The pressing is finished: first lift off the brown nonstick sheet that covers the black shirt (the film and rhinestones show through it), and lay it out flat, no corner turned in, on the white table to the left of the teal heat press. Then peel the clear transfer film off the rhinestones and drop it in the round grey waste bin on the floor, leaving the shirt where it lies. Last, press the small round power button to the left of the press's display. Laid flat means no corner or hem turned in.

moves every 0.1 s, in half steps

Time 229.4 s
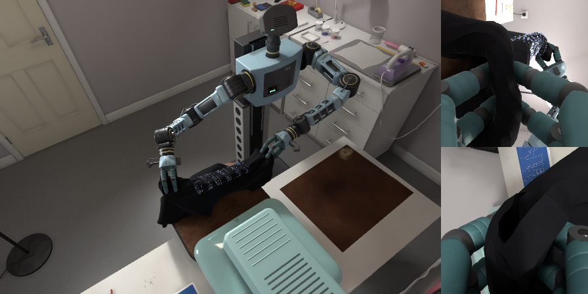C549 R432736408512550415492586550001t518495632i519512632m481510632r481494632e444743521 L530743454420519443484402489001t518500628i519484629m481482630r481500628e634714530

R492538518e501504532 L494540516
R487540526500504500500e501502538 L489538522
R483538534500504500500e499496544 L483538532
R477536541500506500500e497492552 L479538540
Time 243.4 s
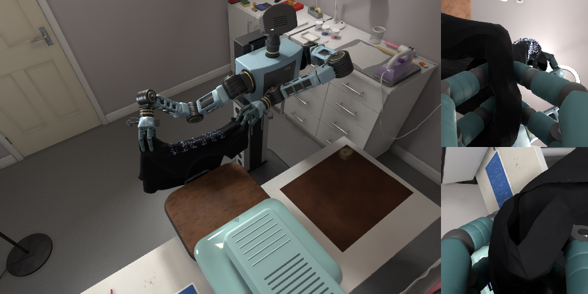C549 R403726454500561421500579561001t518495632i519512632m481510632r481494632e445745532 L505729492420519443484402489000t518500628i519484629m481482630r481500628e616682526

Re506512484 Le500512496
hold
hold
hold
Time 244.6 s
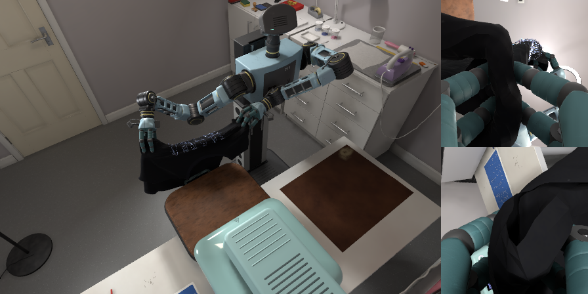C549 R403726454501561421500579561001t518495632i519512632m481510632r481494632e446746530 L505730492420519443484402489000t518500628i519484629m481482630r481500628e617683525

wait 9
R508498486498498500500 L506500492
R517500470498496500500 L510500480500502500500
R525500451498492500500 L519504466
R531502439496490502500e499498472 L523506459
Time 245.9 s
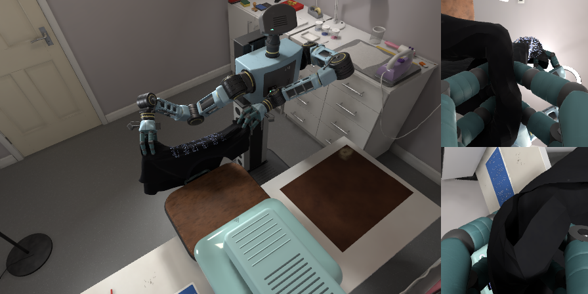C549 R405727450503561421499579561001t518495632i519512632m481510632r481494632e446746529 L506730489420519443484402489000t518500628i519484629m481482630r481500628e618684525

R536504431494488502500e499500466 L527510455
R538506427494486502500e501500464 L527514453
R536512429494486500500e501500468 L527520453
R534516435496486500500e501498470 L525524457
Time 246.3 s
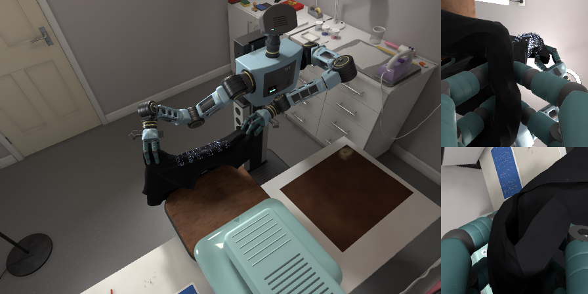C549 R411728437509559420493581559001t518495632i519512632m481510632r481494632e446746523 L511733481420519444484402489000t518500628i519484629m481482630r481500628e622688526

R529520445496488500500e503502476 L523526463
R525518455496490500500 L521524470
R517512472 L514516482
hold
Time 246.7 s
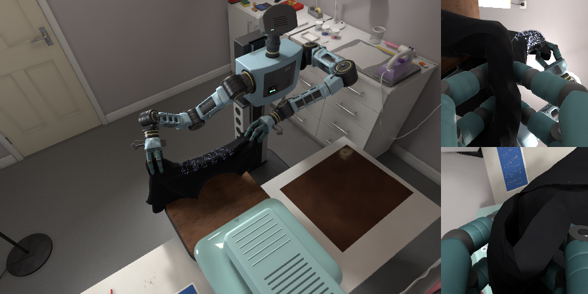C549 R416731428514558419490582557001t518495632i519512632m481510632r481494632e446746520 L514737475420519444484402489000t518500628i519484629m481482630r481500628e625694526

hold
hold
hold
R502498502
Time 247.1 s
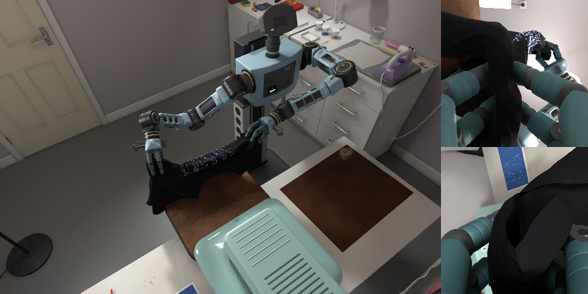C549 R416732428514557419490582556001t518495632i519512632m481510632r481494632e446746520 L514737474420519444484402489000t518500628i519484629m481482630r481500628e625694525

hold
hold
hold
Re492490512
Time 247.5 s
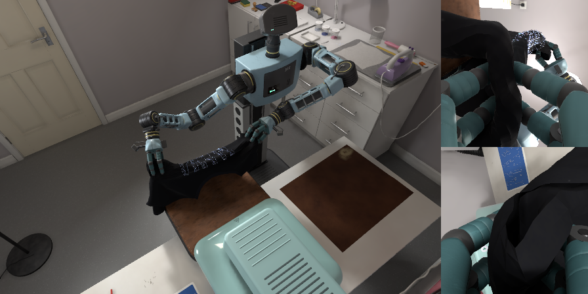C549 R416732428514557419490582556001t518495632i519512632m481510632r481494632e446746520 L514737474420519444484402489000t518500628i519484629m481482630r481500628e625694525

Re477470539
Re465450563
Re458434573
Re460422573
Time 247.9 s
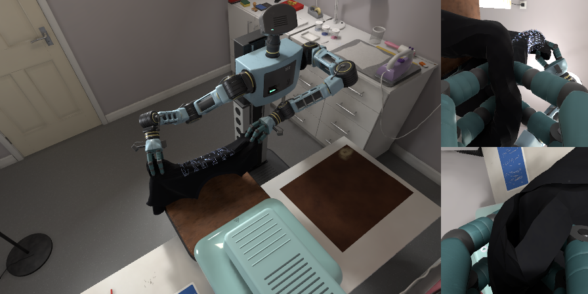C549 R416732428514558420490582557001t518495632i519512632m481510632r481494632e442740529 L514737474420519444484402489000t518500628i519484629m481482630r481500628e625694525

Re464414567
Re469406559
Re475404549 L502500502
Re479398540
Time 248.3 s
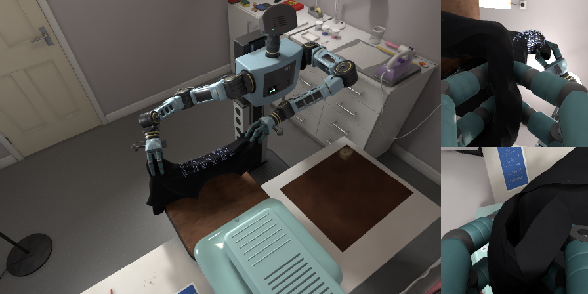C549 R416732428514558420490582557001t518495632i519512632m481510632r481494632e436725539 L514737474420519444484402489000t518500628i519484629m481482630r481500628e625695525

Re485396534
Re489398522
Re494400514
Re500400506
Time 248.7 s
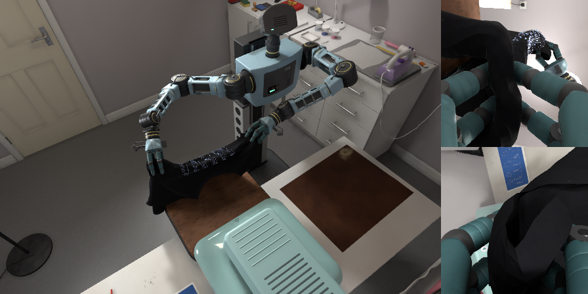C549 R416732428514558419490582557001t518495632i519512632m481510632r481494632e434707544 L514737474420519444484402489000t518500628i519484629m481482630r481500628e625695525

Re502420500
hold
hold
hold
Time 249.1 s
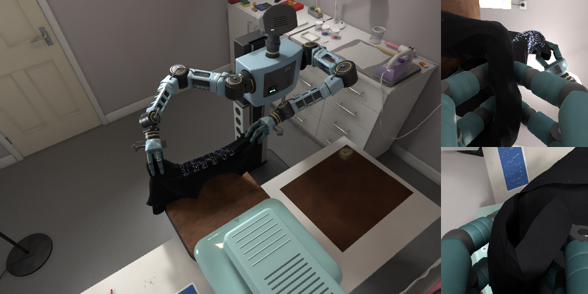C549 R416732428514557419490582557001t518495632i519512632m481510632r481494632e434697545 L514737474420519444484402489000t518500628i519484629m481482630r481500628e625695525

hold
hold
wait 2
R506504494 L506506492
R512512486500498500500 L512516484500500502500
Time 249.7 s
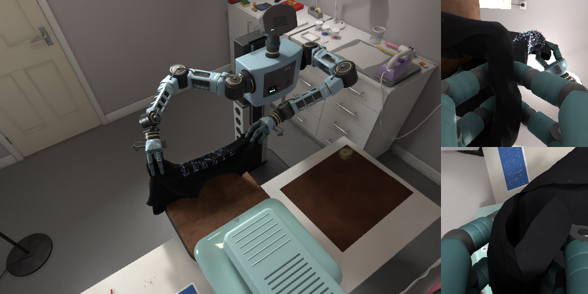C549 R417732427514557419490582556001t518495632i519512632m481510632r481494632e434697544 L514738473420519444484402489000t518500628i519484629m481482630r481500628e625695525

R512524484498498500500 L512526484
R508532490 L508536492
R500542504 L500544506
R492548518496500500500 L492550518
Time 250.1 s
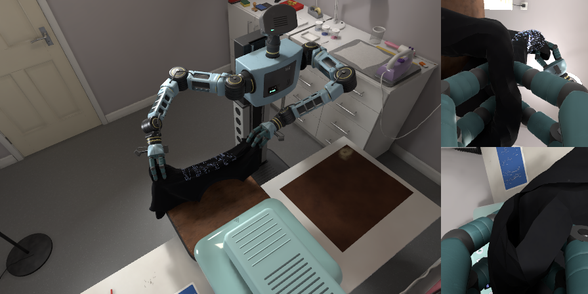C549 R418738425515557419489582556001t518495632i519512632m481510632r481494632e434699543 L515744472420519444485402489000t518500628i519484629m481482630r481500628e626702525

R485552530 L485552530
R481550538 L481550536e480532494
R477548545498500498500e507518522 L477544543e474522491
R473546551e506470516 L473542549e480510492
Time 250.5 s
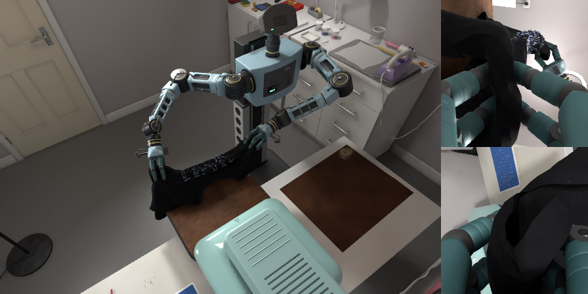C549 R414747431515555418490583554001t518495632i519512632m481510632r481494632e435704546 L512753478420519443485402489000t518500628i519484629m481482630r481500628e624708524

R469544557498502500500e506434506 L471540553e466524491
R467542557e504430498 L469540553e468532493
R467544553498504502500e504456496 L473544549e476546499
R471546545498504500500e500484496 L477544543e484562506
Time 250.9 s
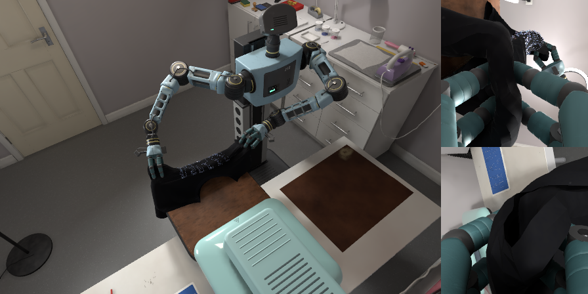C549 R409755440514554417491584554001t518495632i519512632m481510632r481494632e436695547 L507760486420519443485402489000t518500628i519484629m481482630r481500628e619713523

R477550537498504500500e498506498 L479548538e490572512
R483550532498504500500e498518500 L483548532e492576518
R487550526498504500500 L485548526e492566518
R489546522498504500500 L489544522e492562520
